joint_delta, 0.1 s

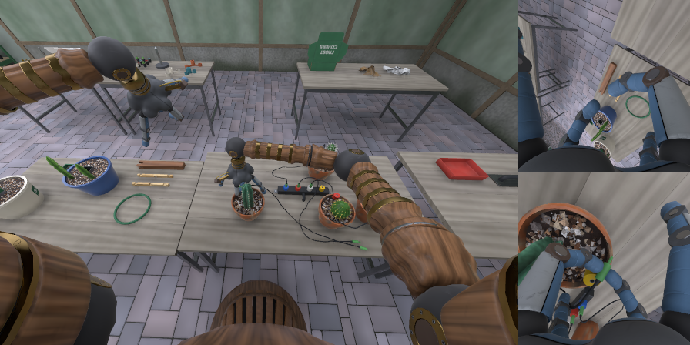R joints 13 69 -93 91 68 -88 90, 614 107 145, 1 0 -100, 99 -17 1, 9, tips 0 -14 162, 115 0 177, 1 14 162, -115 0 177. L joints 72 100 -78 124 72 -80 122, 697 375 519, 57 12 -81, -30 -89 -34, 25, tips 0 22 163, 144 0 159, 0 -23 163, -140 0 163. Torso joints 448. Base. Camera 114 6 887, 63 2 -77, 3 -100 0

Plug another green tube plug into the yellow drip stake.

R503496497500496503499491t500503498i500500500m499495497r499500499 L500500500500500500500501t500500500i502500498m500500500r495500495 B500500500
